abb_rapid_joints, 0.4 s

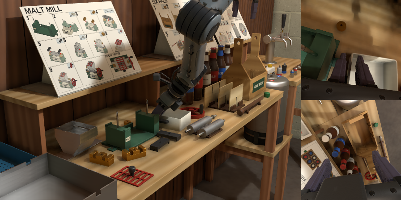R joints -36 117 19 117 -60 10 -124, 396 -419 1174, 2 2 -100, -98 22 -2, 94. L joints 22 45 -82 91 15 -49 -100, 435 247 846, 60 8 -79, 13 -99 0, 24. Torso joints 708. Base. Camera -347 1329 1332, 57 -76 -30, -80 -60 0
T_ROB_R: MoveAbsJ [-36.1,117.0,18.5,117.4,-60.3,9.7,-124.4], vmax, fine, tool0;
T_ROB_R: g_MoveTo 94.0;
T_ROB_L: MoveAbsJ [22.5,45.1,-82.2,91.3,14.7,-48.7,-100.2], vmax, fine, tool0;
T_ROB_L: g_MoveTo 23.9;
Set_torso [708.4];
Set_base [0.0,0.0,0.0];

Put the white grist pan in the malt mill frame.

T_ROB_L: g_MoveTo 0.0;
